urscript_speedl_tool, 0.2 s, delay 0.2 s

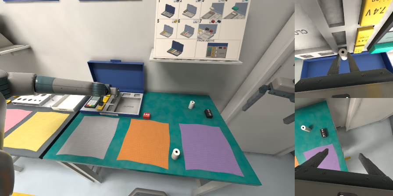R 513 334 287, 9 99 14, 86 0 -52, 128. L -252 485 645, 8 65 76, -99 0 10, 28. Base. Head 6 40. Camera 543, 0 65 76, 100 0 0

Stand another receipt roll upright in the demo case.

speedl(in_tool([0.000, 0.000, 0.000, 0.00, 0.00, 0.00]), a=5) # right
rq_move(0) # right
speedl(in_tool([0.014, 0.001, 0.008, 0.00, 0.00, 0.00]), a=5) # left
rq_move(252) # left
set_base([0.000, 0.000, 0.00])
set_head([0.00, 0.00])
